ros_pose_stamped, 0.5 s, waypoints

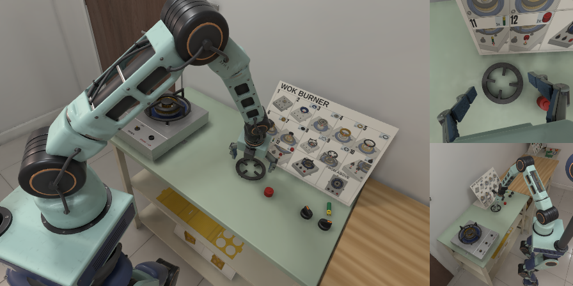R 476 -346 43, 34 -5 -94, -12 -99 1, 129. Base. Camera -206 -373 739, 71 18 -68, 32 -95 7
pose: {position: {x: 0.4755, y: -0.3462, z: 0.0431}, orientation: {x: 0.983, y: -0.057, z: 0.173, w: 0.014}}
gripper: {position: 0.1288}
base: {forward: 0.0000, left: 0.0000, turn_left: 0.000}

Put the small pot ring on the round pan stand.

pose: {position: {x: 0.4775, y: -0.3464, z: 0.0134}, orientation: {x: 0.982, y: -0.061, z: 0.176, w: 0.012}}
gripper: {position: 0.0888}
base: {forward: -0.0001, left: -0.0001, turn_left: 0.000}
